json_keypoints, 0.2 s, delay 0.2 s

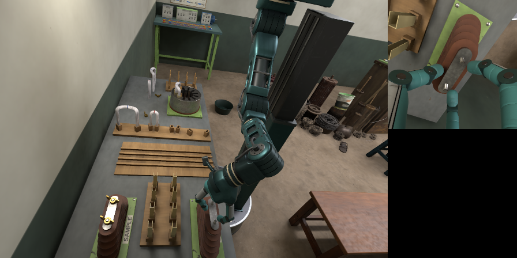R 183 538 151, 0 1 -100, -99 -12 -1, 45, tips 0 -24 153, 29 17 153, -30 17 153. Base. Camera 299 848 699, -2 -77 -64, -98 -10 16
{"arm": {"points": [182.3, 536.7, 271.4, 214.9, 542.3, 151.6, 150.8, 534.6, 151.2], "thumb": [0.0, -23.9, 152.6], "index": [28.9, 16.7, 153.1], "middle": [-29.8, 17.2, 152.5]}, "base": [0.0, 0.0, 0.000]}

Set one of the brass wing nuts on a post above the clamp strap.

{"arm": {"points": [254.1, 457.2, 283.4, 275.6, 478.2, 165.1, 233.1, 492.8, 168.5], "thumb": [0.0, -19.9, 152.6], "index": [17.1, 9.7, 152.9], "middle": [-18.5, 10.6, 152.6]}, "base": [-0.1, 0.0, 0.000]}
